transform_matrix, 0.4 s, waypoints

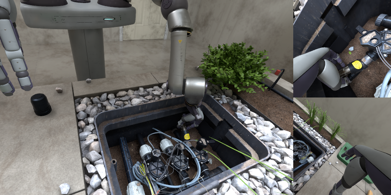R 558 -239 816, 0 0 -100, 100 0 0, 106, tips 16 -12 136, 28 115 137, 6 116 138, -18 116 134. L 573 270 417, -24 -28 -93, -20 -92 33, 34, tips 17 -26 136, 25 -77 138, 5 -77 138, -11 -29 84. Camera 875 -184 967, -63 45 -63, 50 86 11
right matrix: 0.000 1.000 0.001 0.558 1.000 0.000 0.000 -0.239 0.000 0.001 -1.000 0.816; gripper: 0.106; thumb: 0.016 -0.012 0.136; index: 0.028 0.115 0.137; middle: 0.006 0.116 0.138; ring: -0.018 0.116 0.134
left matrix: 0.952 -0.195 -0.236 0.573 -0.259 -0.924 -0.282 0.270 -0.163 0.330 -0.930 0.417; gripper: 0.034; thumb: 0.017 -0.026 0.136; index: 0.025 -0.077 0.138; middle: 0.005 -0.077 0.138; ring: -0.011 -0.029 0.084

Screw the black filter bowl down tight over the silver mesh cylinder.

right matrix: 0.001 1.000 0.001 0.558 1.000 -0.001 0.000 -0.239 0.000 0.001 -1.000 0.816
left matrix: 0.950 -0.192 -0.245 0.583 -0.258 -0.926 -0.275 0.270 -0.174 0.325 -0.930 0.443; gripper: 0.035; thumb: 0.017 -0.025 0.136; ring: -0.011 -0.031 0.088
